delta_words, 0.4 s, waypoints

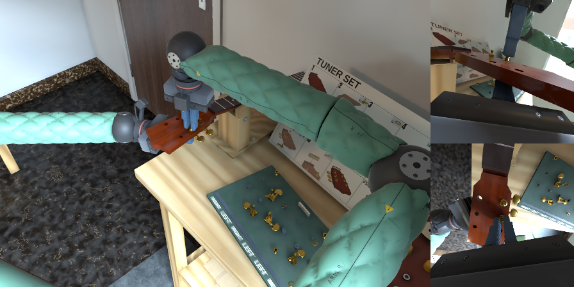R -67 688 751, -1 100 0, 91 1 -42, 9. L -77 746 756, 90 -17 -40, -41 0 -91, 0. Base. Camera 1719, -1 71 70, 100 1 0

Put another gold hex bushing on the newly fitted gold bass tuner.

R down 3 ccw 48 close 9 L up 3 near 1 tipright 1 B500500500
